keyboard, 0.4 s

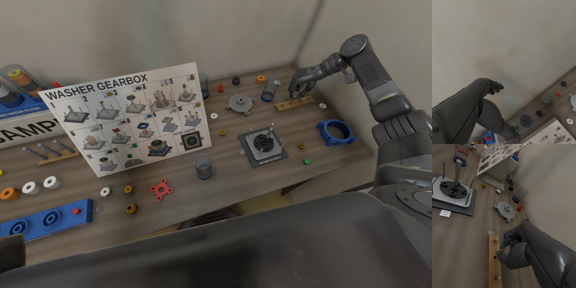R 332 491 506, -1 100 0, -98 -1 18, 0, tips 15 37 124, 16 57 125, 6 44 71, -10 41 63, -21 40 56. L -142 36 477, 0 100 0, 21 0 -98, 96, tips 15 12 123, 21 -106 124, 4 -106 125, -13 -107 122, -28 -104 102. Base. Head -12 59. Camera 565, 0 87 49, 100 0 0

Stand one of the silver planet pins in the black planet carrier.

R> a41 r34 s65 q23
